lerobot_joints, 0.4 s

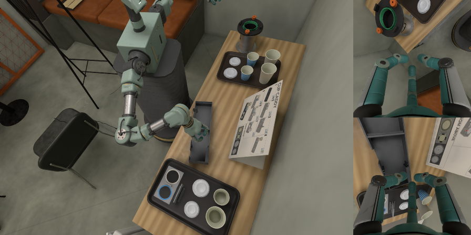R joints 30 78 -18 119 -138 104 -150, 444 -449 178, 40 0 -92, 79 -50 34, 15, tips 0 -20 145, 11 7 144, -11 7 144. L joints 92 81 -51 124 -133 135 -127, 382 415 350, 41 -1 -91, -45 -87 -20, 22, tips 0 22 146, 15 -9 145, -15 -9 145. Torso joints 356. Base. Camera 539 -797 1130, -24 40 -89, 96 24 -15
{"right_j1.pos": 30.2, "right_j2.pos": 78.2, "right_j3.pos": -18.2, "right_j4.pos": 119.1, "right_j5.pos": -138.3, "right_j6.pos": 103.8, "right_j7.pos": -150.2, "right_grip.pos": 11, "right_thumb_x.pos": 0.0, "right_thumb_y.pos": -20.3, "right_thumb_z.pos": 145.3, "right_index_x.pos": 11.4, "right_index_y.pos": 6.8, "right_index_z.pos": 144.1, "right_middle_x.pos": -11.4, "right_middle_y.pos": 6.8, "right_middle_z.pos": 144.1, "left_j1.pos": 92.3, "left_j2.pos": 80.9, "left_j3.pos": -50.6, "left_j4.pos": 123.6, "left_j5.pos": -133.2, "left_j6.pos": 135.3, "left_j7.pos": -127.5, "left_grip.pos": 15, "left_thumb_x.pos": 0.0, "left_thumb_y.pos": 21.9, "left_thumb_z.pos": 145.9, "left_index_x.pos": 15.2, "left_index_y.pos": -8.6, "left_index_z.pos": 145.2, "left_middle_x.pos": -14.9, "left_middle_y.pos": -8.8, "left_middle_z.pos": 145.2, "t1.pos": 356.1, "forward.pos": 0.0, "left.pos": 0.0, "turn_left.pos": 0.0}

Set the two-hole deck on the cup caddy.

{"right_j1.pos": 29.9, "right_j2.pos": 78.4, "right_j3.pos": -17.9, "right_j4.pos": 119.1, "right_j5.pos": -138.0, "right_j6.pos": 103.6, "right_j7.pos": -150.1, "right_grip.pos": 13, "right_thumb_x.pos": 0.0, "right_thumb_y.pos": -18.7, "right_thumb_z.pos": 146.6, "right_index_x.pos": 17.0, "right_index_y.pos": 9.7, "right_index_z.pos": 146.5, "right_middle_x.pos": -16.9, "right_middle_y.pos": 9.7, "right_middle_z.pos": 146.5, "left_j1.pos": 92.5, "left_j2.pos": 80.8, "left_j3.pos": -50.6, "left_j4.pos": 123.5, "left_j5.pos": -133.3, "left_j6.pos": 135.6, "left_j7.pos": -127.7, "left_grip.pos": 19, "left_thumb_x.pos": 0.0, "left_thumb_y.pos": 21.9, "left_thumb_z.pos": 146.9, "left_index_x.pos": 19.2, "left_index_y.pos": -10.6, "left_index_z.pos": 146.2, "left_middle_x.pos": -18.9, "left_middle_y.pos": -10.8, "left_middle_z.pos": 146.2, "t1.pos": 356.1, "forward.pos": 0.0, "left.pos": 0.0, "turn_left.pos": 0.0}
